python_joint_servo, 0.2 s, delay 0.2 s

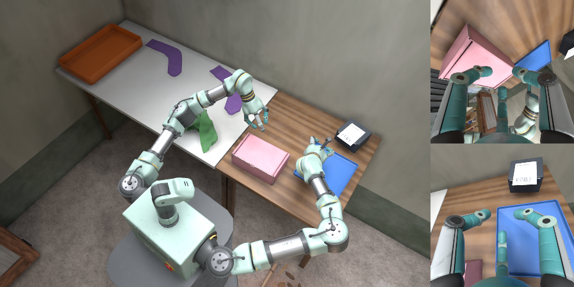R joints 110 44 -110 99 -142 54 7, 702 -228 135, 83 13 -55, -27 -76 -60, 47, tips 0 -31 147, 27 16 147, -27 16 147. L joints 97 15 -65 56 -118 116 -3, 620 29 174, 4 -48 -88, 98 -13 11, 41, tips 0 29 147, 25 -15 147, -25 -14 147. Torso joints 191. Base. Camera -208 -428 1345, 43 38 -81, 64 -77 -2
right.servo_j([1.912, 0.773, -1.915, 1.720, -2.483, 0.945, 0.125])
right.gripper.move(0.047)
right.move_thumb(0.000, -0.031, 0.147)
right.move_index(0.027, 0.016, 0.147)
right.move_middle(-0.027, 0.016, 0.147)
left.servo_j([1.693, 0.263, -1.143, 0.971, -2.060, 2.017, -0.046])
left.gripper.move(0.041)
left.move_thumb(0.000, 0.029, 0.147)
left.move_index(0.025, -0.015, 0.147)
left.move_middle(-0.025, -0.014, 0.147)
torso.move(0.191)
base.move(0.000, 0.000, 0.000)

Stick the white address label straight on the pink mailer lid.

right.servo_j([1.651, 0.850, -1.791, 1.494, -2.668, 0.409, 0.131])
right.move_thumb(0.000, -0.032, 0.147)
left.servo_j([1.831, 0.125, -1.366, 0.882, -2.176, 2.167, 0.048])
left.gripper.move(0.042)
